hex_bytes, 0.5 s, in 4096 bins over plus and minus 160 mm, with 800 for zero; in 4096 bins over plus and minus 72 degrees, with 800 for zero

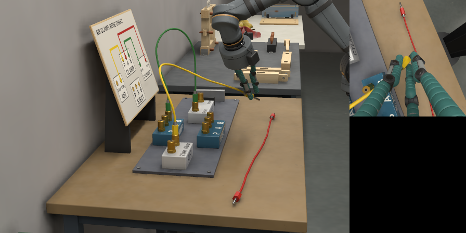R 239 469 1810, 32 85 41, 91 -39 10, 20. Base. Camera 620, 0 29 96, 100 2 0

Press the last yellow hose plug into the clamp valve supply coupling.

759314472A5E7F8A23FFF800800800
